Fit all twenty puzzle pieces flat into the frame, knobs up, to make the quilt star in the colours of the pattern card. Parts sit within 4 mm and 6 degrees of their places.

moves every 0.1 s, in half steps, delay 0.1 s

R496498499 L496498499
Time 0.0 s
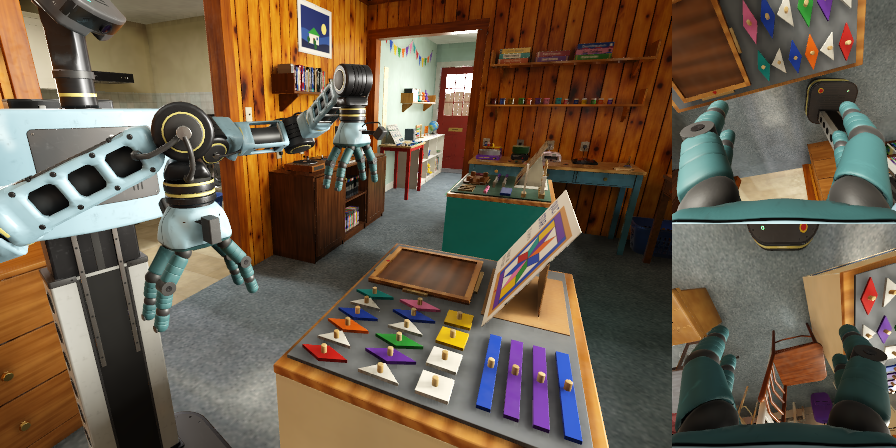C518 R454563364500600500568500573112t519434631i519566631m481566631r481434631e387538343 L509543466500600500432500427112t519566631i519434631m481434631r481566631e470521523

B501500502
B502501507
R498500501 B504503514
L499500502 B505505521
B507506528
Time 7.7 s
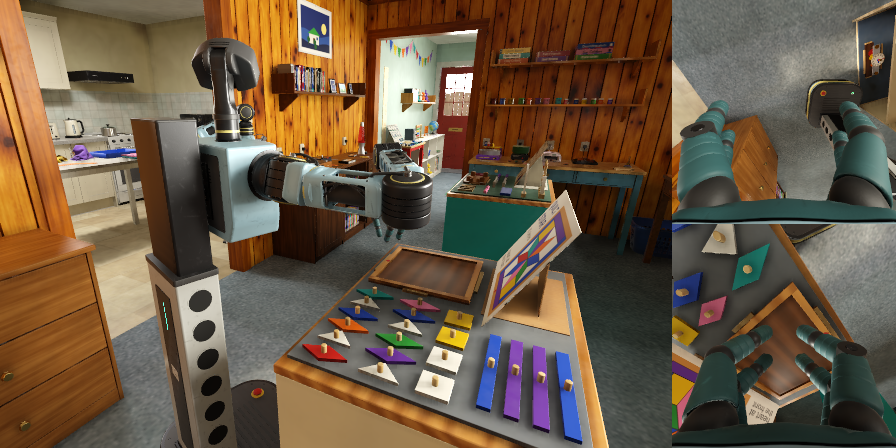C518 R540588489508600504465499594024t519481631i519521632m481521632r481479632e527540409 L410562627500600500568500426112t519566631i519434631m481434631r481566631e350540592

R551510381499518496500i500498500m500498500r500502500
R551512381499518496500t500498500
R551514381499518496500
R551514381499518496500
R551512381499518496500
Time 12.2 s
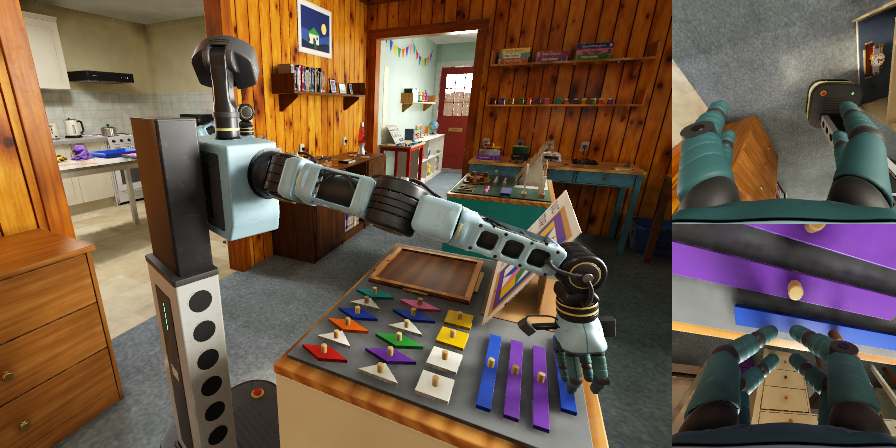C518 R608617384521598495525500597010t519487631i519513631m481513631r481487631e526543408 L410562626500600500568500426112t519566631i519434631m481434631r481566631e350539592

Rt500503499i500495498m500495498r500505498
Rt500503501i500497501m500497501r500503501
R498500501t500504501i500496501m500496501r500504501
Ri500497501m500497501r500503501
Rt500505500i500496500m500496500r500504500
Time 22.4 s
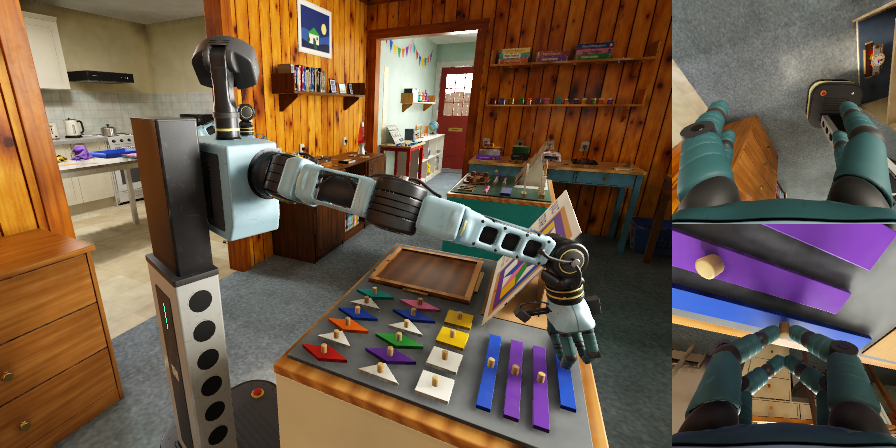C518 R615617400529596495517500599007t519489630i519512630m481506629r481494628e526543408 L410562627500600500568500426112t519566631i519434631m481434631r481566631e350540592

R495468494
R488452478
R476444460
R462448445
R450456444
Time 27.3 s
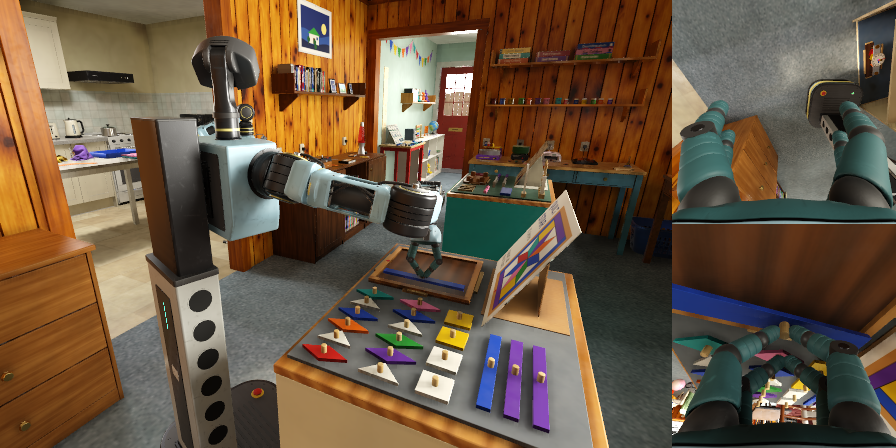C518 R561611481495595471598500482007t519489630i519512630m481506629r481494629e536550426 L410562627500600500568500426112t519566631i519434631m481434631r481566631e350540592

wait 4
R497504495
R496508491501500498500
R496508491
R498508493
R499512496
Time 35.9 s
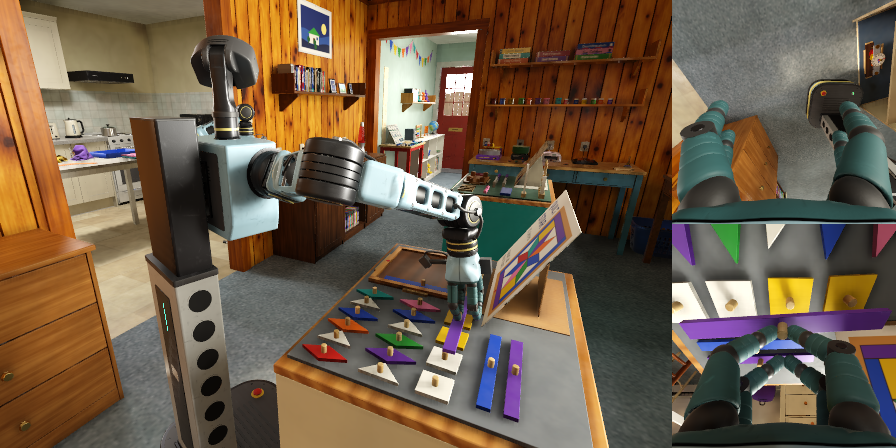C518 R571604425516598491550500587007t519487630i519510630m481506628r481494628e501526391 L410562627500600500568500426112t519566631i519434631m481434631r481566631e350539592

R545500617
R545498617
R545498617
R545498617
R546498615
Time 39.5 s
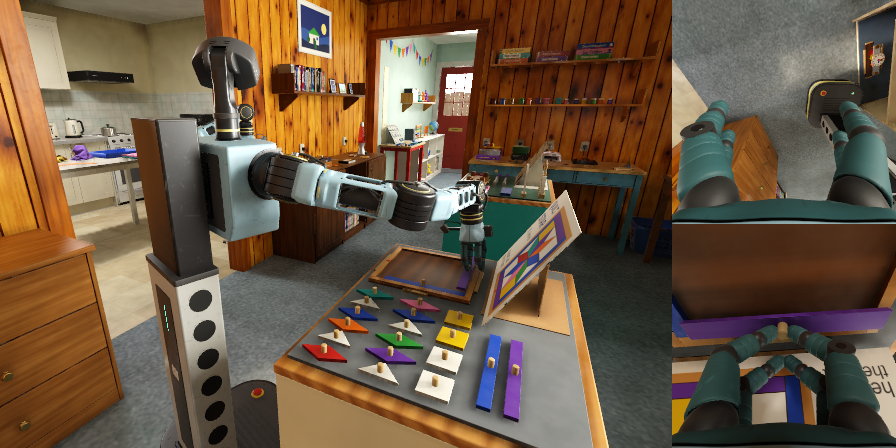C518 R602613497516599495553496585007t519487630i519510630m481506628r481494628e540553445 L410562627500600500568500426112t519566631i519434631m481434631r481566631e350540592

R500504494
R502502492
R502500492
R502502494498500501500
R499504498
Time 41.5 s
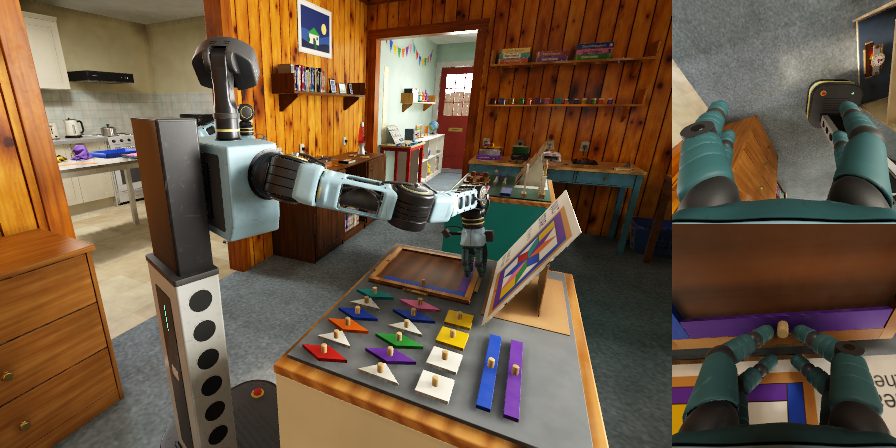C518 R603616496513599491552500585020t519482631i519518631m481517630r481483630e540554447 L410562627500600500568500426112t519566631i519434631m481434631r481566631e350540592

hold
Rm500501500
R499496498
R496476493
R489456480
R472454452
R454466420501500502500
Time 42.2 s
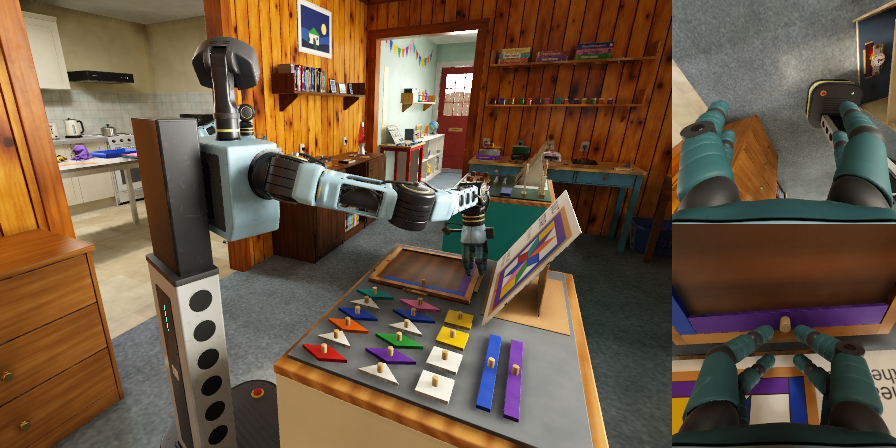C518 R602611494514599492552500585020t519482631i519518631m481518631r481482631e540552441 L410562627500600500568500426112t519566631i519434631m481434631r481566631e350540592

R441484400503500505500
R436492390502500507500
R434498389502500507500
R436500390502498507500
R435500392502498507500
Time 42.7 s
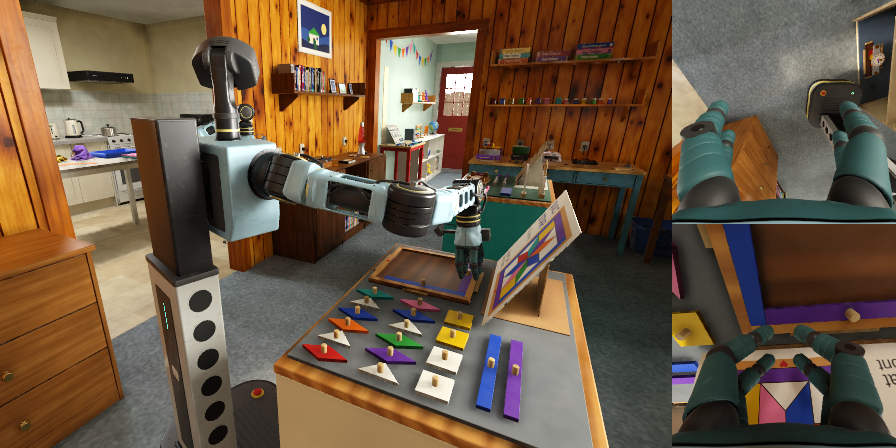C518 R588608472512599493552499585020t519482631i519518631m481518631r481482631e531546415 L410562627500600500568500426112t519566631i519434631m481434631r481566631e350540592

R436500390502500509500
R436500388504500509500
R441502387
R451502382502498507500e425450441
R464500379502498507500
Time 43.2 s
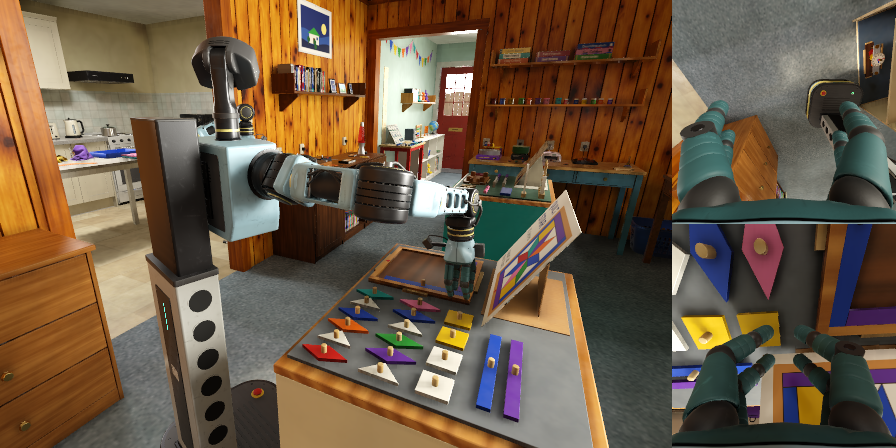C518 R574608447508600496551500586020t519482631i519518631m481518631r481482631e514532397 L410562627500600500568500426112t519566631i519434631m481434631r481566631e350540592

R483500377
R501502375502500507500
R520502379502500507500
R536500381503500505500
R553500388501500504500
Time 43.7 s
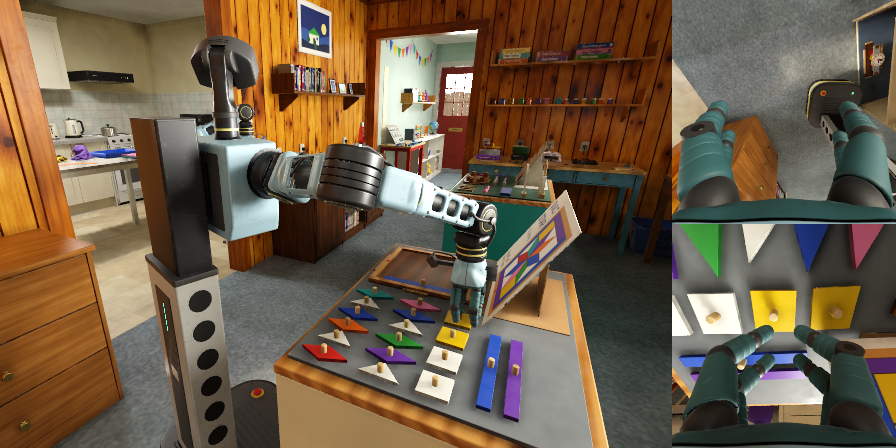C518 R572609419504600498550500586020t519482631i519518631m481518631r481482631e504528392 L410562627500600500568500426112t519566631i519434631m481434631r481566631e350539592

R563500397501498502500
R565502411501498502500
R559504423
R549508439499500502500
R536510456
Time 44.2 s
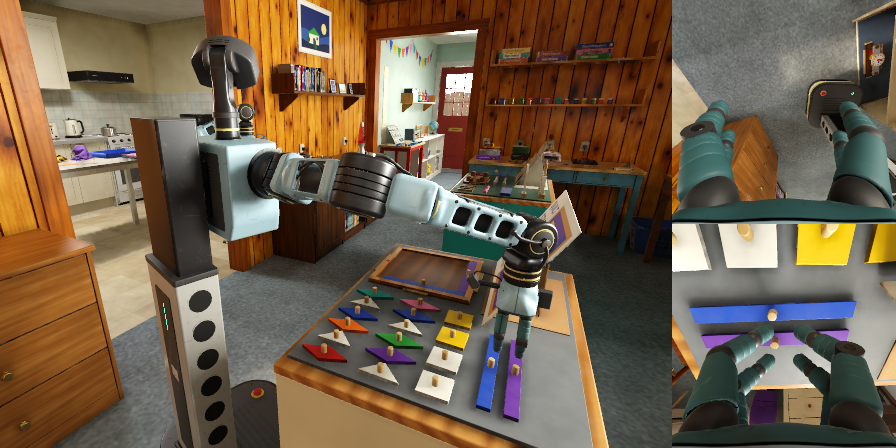C518 R586609398500600501550499587020t519482631i519518631m481518631r481482631e513533396 L410562626500600500568500426112t519566631i519434631m481434631r481566631e350540592

R522506475
hold
hold
hold
hold
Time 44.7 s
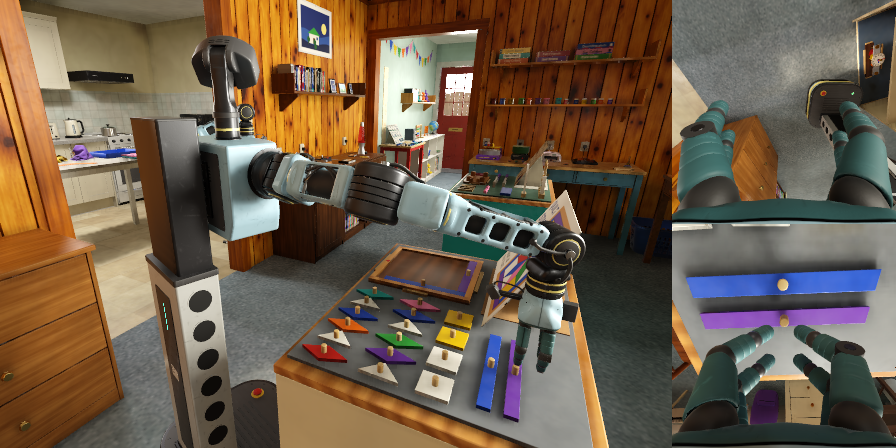C518 R589611393500600500550500587020t519482631i519518631m481518631r481482631e516535398 L410562626500600500568500426112t519566631i519434631m481434631r481566631e350540592

hold
hold
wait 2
R498518499
R498534499t500505500i500496500m500496500r500505500
R500542500
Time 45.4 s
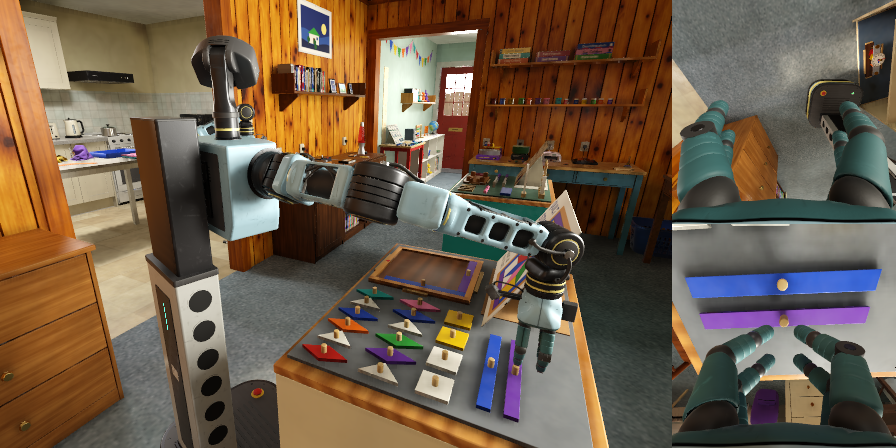C518 R589612393500600500550500587020t519482631i519518631m481518631r481482631e517536399 L410562627500600500568500426112t519566631i519434631m481434631r481566631e350539592

R500536500t500505500i500496500m500496500
R498520499t500504500i500496500m500496500r500505500
Rt500502500i500499500m500499500r500502500
Rt500505498i500494498m500494498r500506498
R498500499t500507497i500489496m500490496r500510496
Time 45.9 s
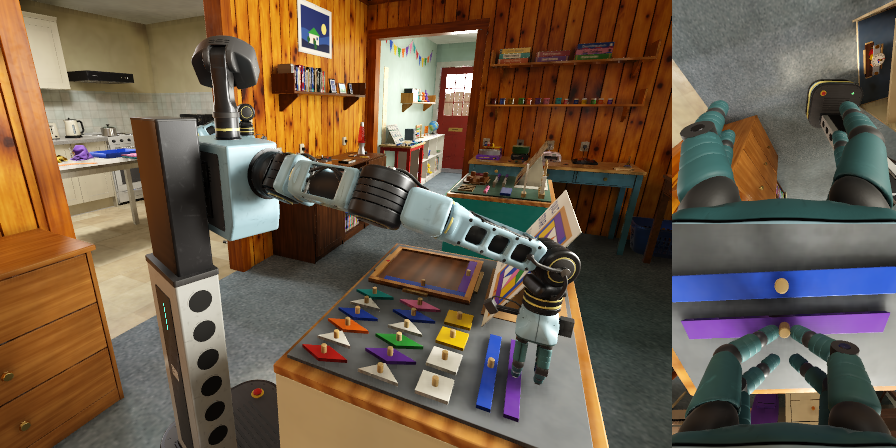C518 R590618393500600500550500587010t519488631i519514631m481513631r481488631e518537400 L410562626500600500568500426112t519566631i519434631m481434631r481566631e350540592

Rt500504498i500493498m500495498r500505498
Rt500504499i500493498m500497499r500503499
hold
R498496499t500505498i500493497m500498499r500502499
R496476501i500492497
R489454501
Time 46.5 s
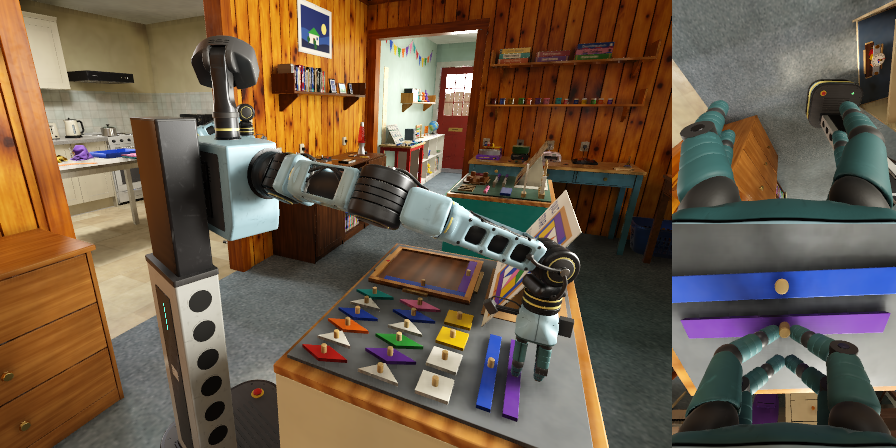C518 R590618393500600500550500587008t519489631i519513631m481508629r481494629e517537400 L410562627500600500568500426112t519566631i519434631m481434631r481566631e350539592

R460438507m500498499
R430436519t500505498i500491496m500497499r500503499e428456454
R411450541t500506498i500489496m500496499r500504499e420458454
R406470565t500507497i500488495m500494498r500506498e426460466
R416488590t500508497i500487495m500494497r500506497e451466482
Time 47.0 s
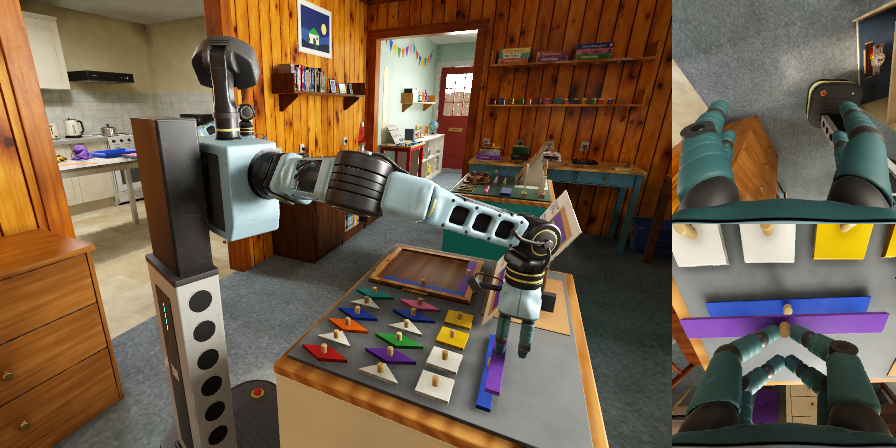C518 R578606399501600499550500587007t519489631i519512631m481507629r481494629e503528391 L410562626500600500568500426112t519566631i519434631m481434631r481566631e350540592

R430496607i500488495m500494497e471476492
R447500618e494492498
R459500621
R467500624
R472500625
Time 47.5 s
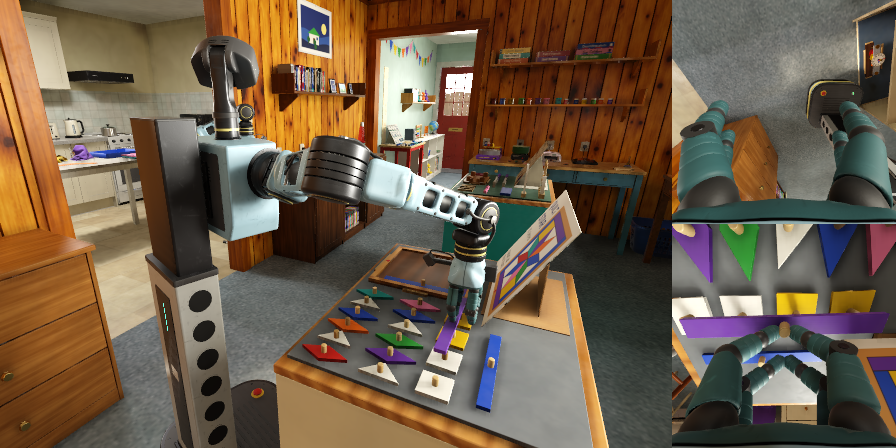C518 R565605424501600499550500587007t519489631i519512631m481507628r481494628e501525391 L410562627500600500568500426112t519566631i519434631m481434631r481566631e350539592

R476500628
R476500628
R476500626
R475500624
R477498624
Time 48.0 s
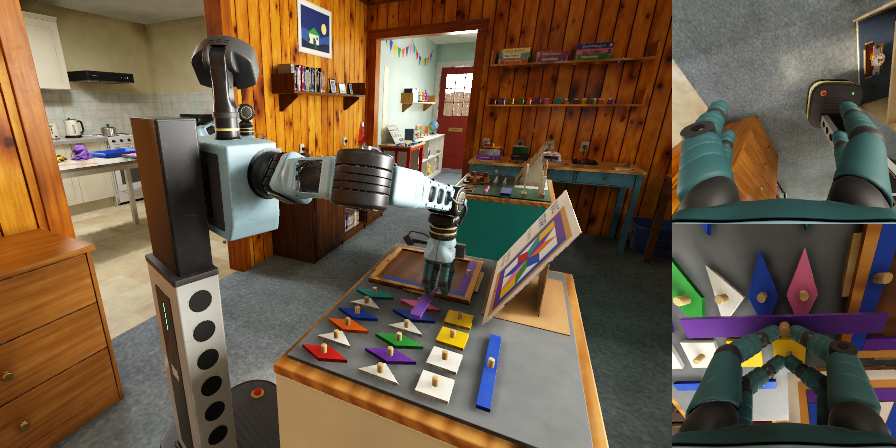C518 R560605453500600499550500587007t519489631i519512631m481507628r481494628e514532398 L410562627500600500568500426112t519566631i519434631m481434631r481566631e350539592

R477498624
R476498626
R476500626
R477500624
R477500624
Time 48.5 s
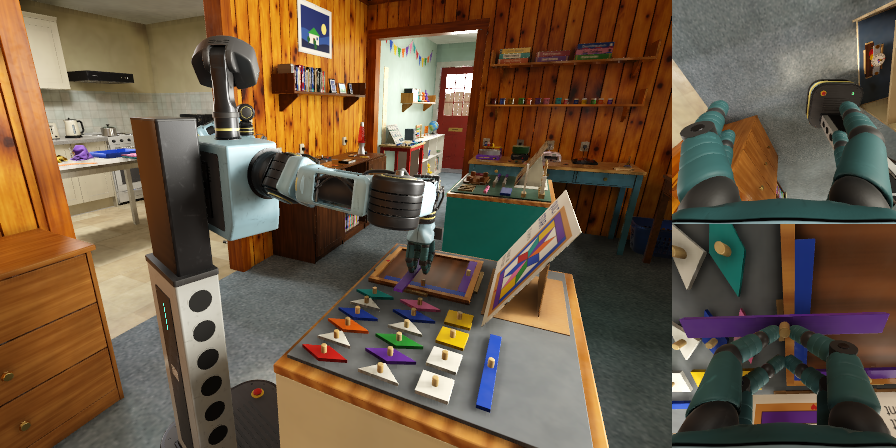C518 R556605483500600500550500587007t519489631i519512631m481507628r481494628e530545414 L410562627500600500568500426112t519566631i519434631m481434631r481566631e350540592

R477500624e547544603
R475502622
R479508610
R481518594
R488530565
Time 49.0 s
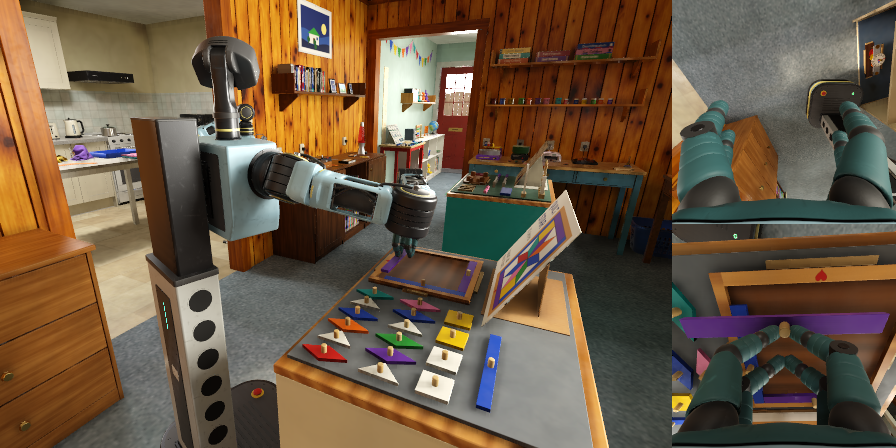C518 R551607510500600499550501587007t519489631i519512631m481507628r481494628e539554437 L410562627500600500568500426112t519566631i519434631m481434631r481566631e350540592

R491536537
R496528513
hold
hold
hold
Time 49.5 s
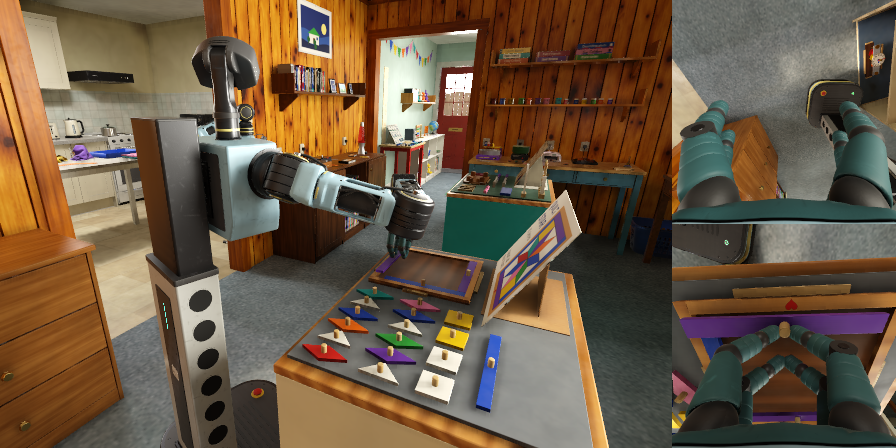C518 R550612518500600500550500587007t519489631i519512631m481507628r481494628e539557442 L410562627500600500568500426112t519566631i519434631m481434631r481566631e350540592

hold
hold
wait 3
R501506498497498503500
R502512499494498505500
R502514499494498505500
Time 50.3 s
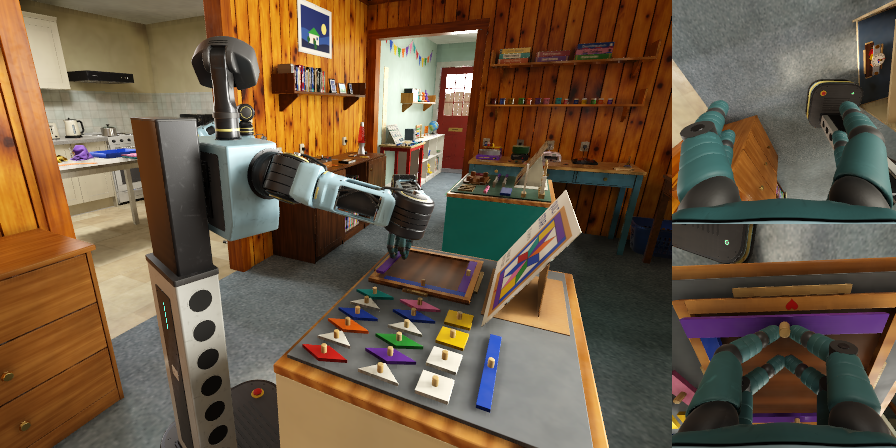C518 R550613518499600498549502587007t519489631i519512631m481507628r481494628e539557443 L410562627500600500568500426112t519566631i519434631m481434631r481566631e350540592

R501514498
R499510498
R496506499
R494502500
hold
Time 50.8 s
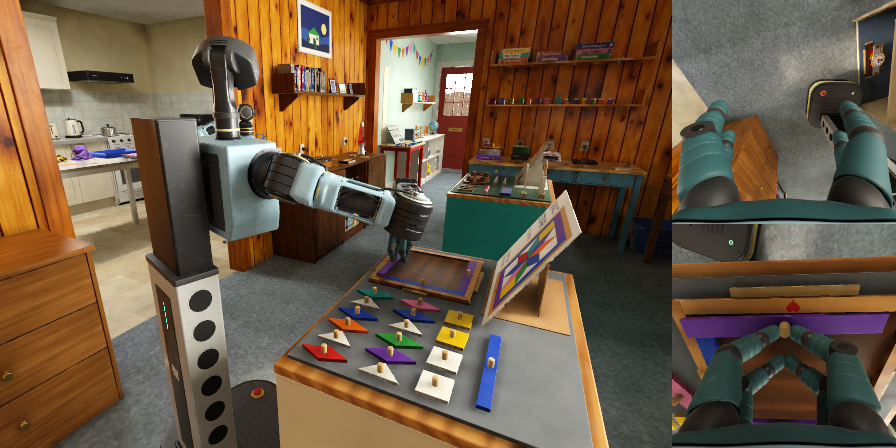C518 R550615518497600497548504587007t519489631i519512631m481507628r481494628e539558444 L410562627500600500568500426112t519566631i519434631m481434631r481566631e350540592

R496502499502500499500
R497504497503500497500
R499506496505500497500t500507497i500487494
R499506496505500497500
R497504495505500497500
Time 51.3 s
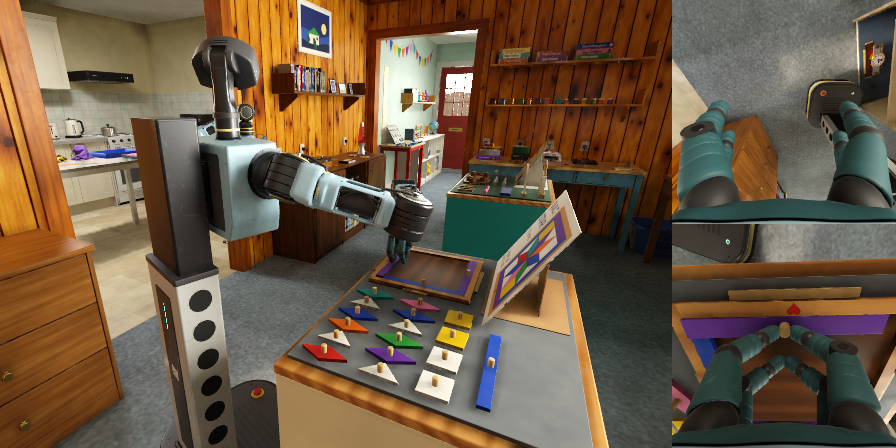C518 R550617518499600500549501587007t519489631i519512630m481507628r481494628e539559442 L410562627500600500568500426112t519566631i519434631m481434631r481566631e350540592

R494502492
R496500493502500501500
R497500495t500505498i500490496m500496498r500504498
Rt500502500i500497499m500499500r500501500
R499500498t500499500i500501500m500501500r500499500
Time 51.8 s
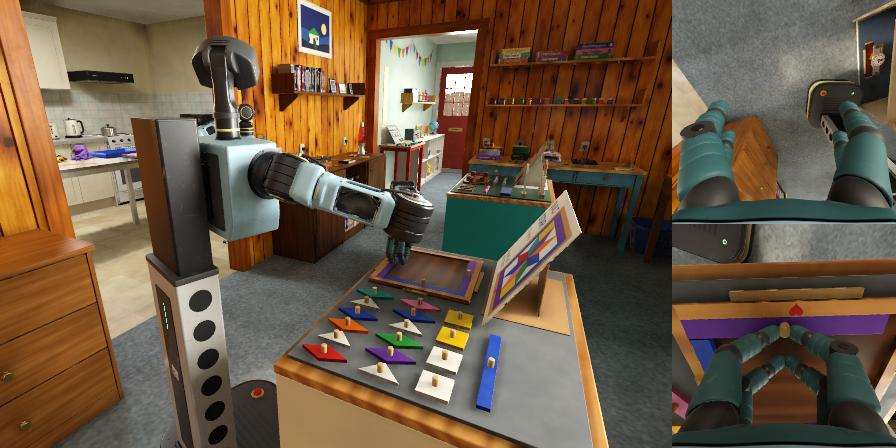C518 R549617517500600501549499587007t519489631i519513631m481507628r481494629e538558441 L410562627500600500568500426112t519566631i519434631m481434631r481566631e350540592

Rt500497500i500503500m500503500r500497500
Rt500495500i500504500m500505500r500495500
Rt500494500i500506500m500507501r500492501
R501500498m500507502r500492502
Ri500502500m500506502r500493502
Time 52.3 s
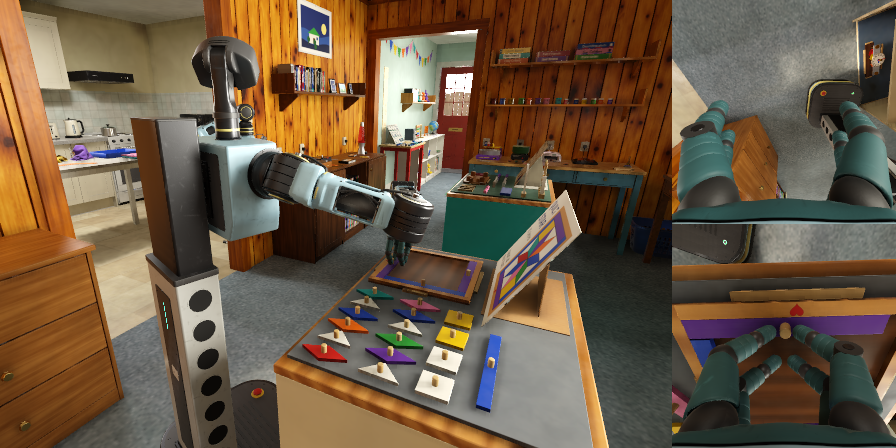C518 R549617517500600501548499587020t519483631i519519631m481514629r481487630e538559441 L410562627500600500568500426112t519566631i519434631m481434631r481566631e350540592

hold
Ri500499500m500503501r500497501
hold
hold
R501476490r500499500
R503454474
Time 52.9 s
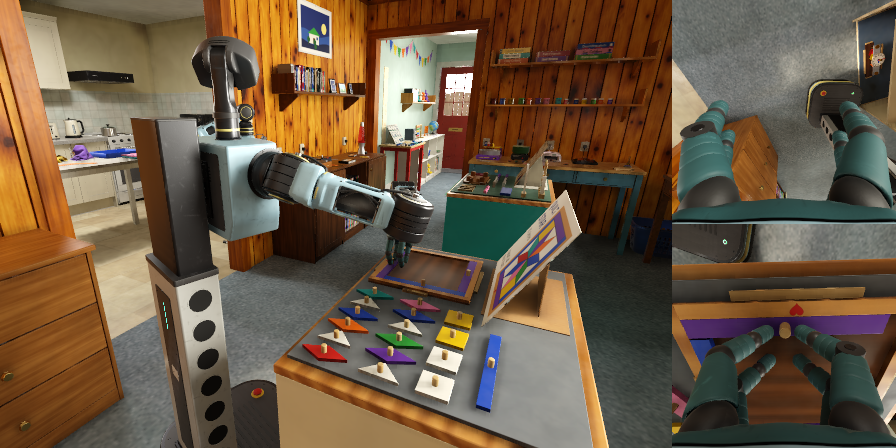C518 R549616517500600501548499587021t519482631i519519631m481518631r481482631e538558440 L410562627500600500568500426112t519566631i519434631m481434631r481566631e350540592

R509452438
R515466404
R520482381
R523492371
R523496369
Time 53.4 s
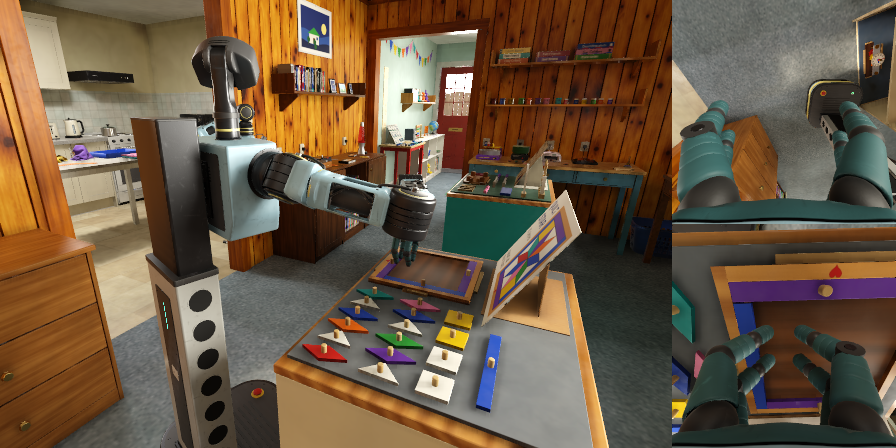C518 R552609496500600502548498587021t519482631i519519631m481518631r481482631e534550421 L410562627500600500568500426112t519566631i519434631m481434631r481566631e350540592

R523498369
R525500370
R527500370
R529500371498502499500
R530498373e440452447
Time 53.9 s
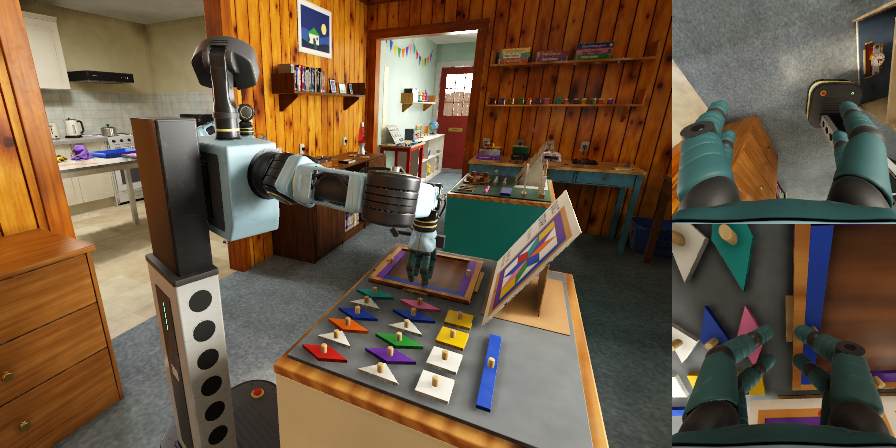C518 R558609467500600502549499587021t519482631i519519631m481518631r481482631e520536402 L410562627500600500568500426112t519566631i519434631m481434631r481566631e350540592

R532498374
R536498375
R538500374
R540500376
R542500377
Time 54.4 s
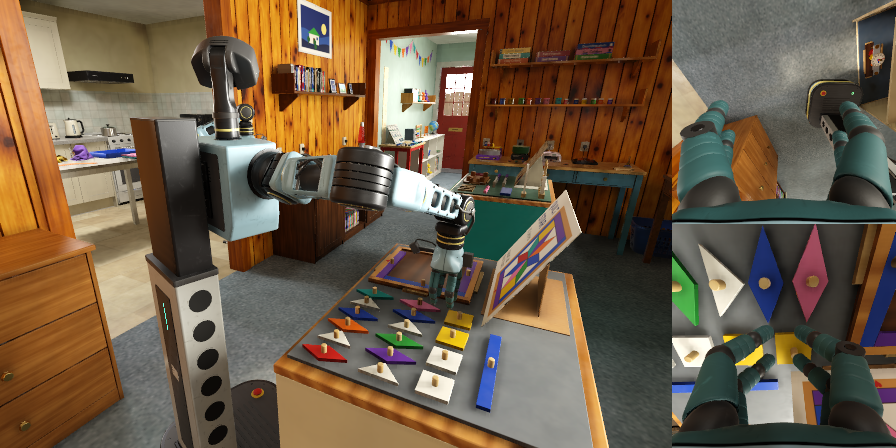C518 R566609438500600501549499587021t519482631i519519631m481518631r481482631e508528394 L410562627500600500568500426112t519566631i519434631m481434631r481566631e350540592

R544498377
R546500378
R544500382
R542502391
R536502404
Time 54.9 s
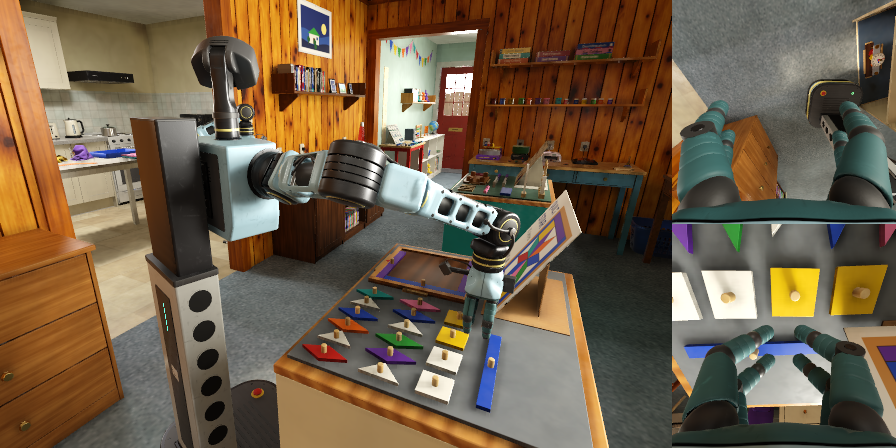C518 R576609410500600502549499587021t519482631i519519631m481518631r481482631e506527393 L410562627500600500568500426112t519566631i519434631m481434631r481566631e350540592

R528506423
R521508442496502499500
R511508468
R506504487
R501500498
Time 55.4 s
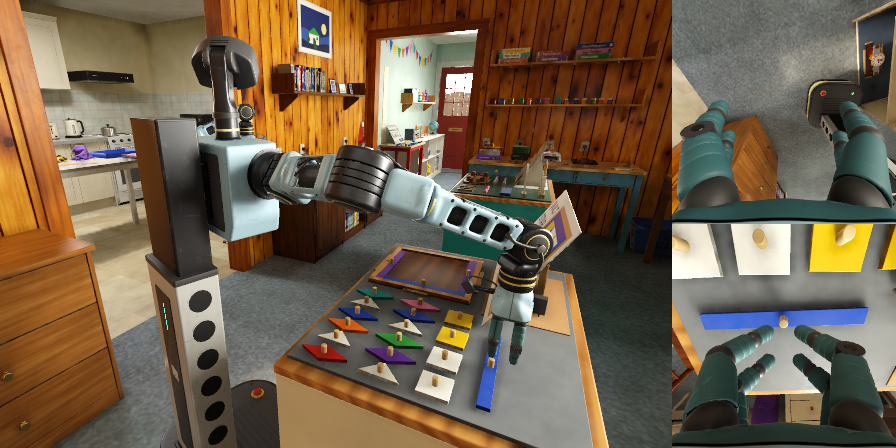C518 R580611398500600500550500587021t519482631i519519631m481518631r481482631e509529394 L410562626500600500568500426112t519566631i519434631m481434631r481566631e350540592

hold
hold
hold
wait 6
R498516501
R498534501500498500500t500504500i500496500m500495500r500505500
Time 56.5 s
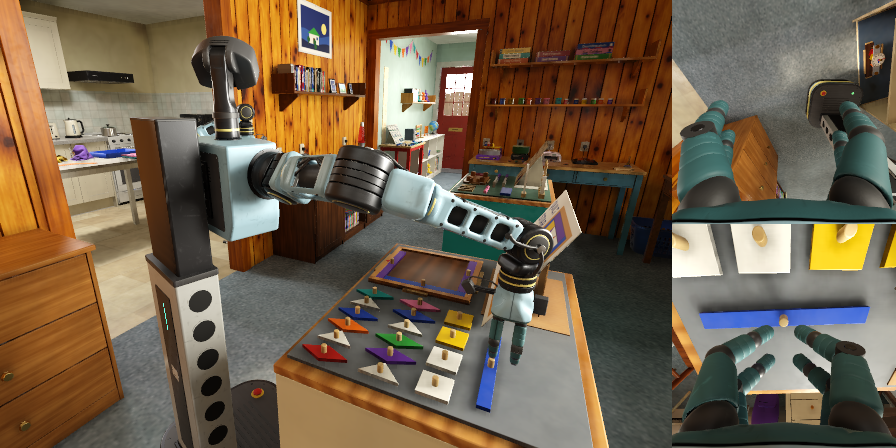C518 R580611398500600500550500587021t519482631i519519631m481518631r481482631e509529394 L410562627500600500568500426112t519566631i519434631m481434631r481566631e350540592

R498540501
R498536499t500504500i500496500m500495500r500505500
Rt500504500i500496500m500496500r500504500
R498508499t500501500i500499500m500499500r500502500
Rt500504499i500494498m500494498r500507498
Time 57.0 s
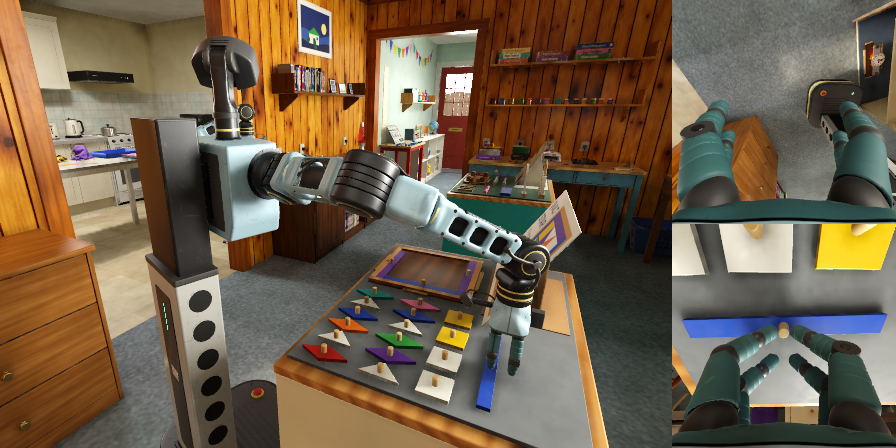C518 R580618399500600500549500587011t519487631i519514631m481512631r481487631e511531395 L410562627500600500568500426112t519566631i519434631m481434631r481566631e350540592

R498500499t500506498i500489496m500489496r500511496
Rt500508497i500487495m500487495r500512495
R498500499i500489495m500491496
Rt500508496i500488495m500492496r500508496
R498496499t500508497
R496476501500502500500
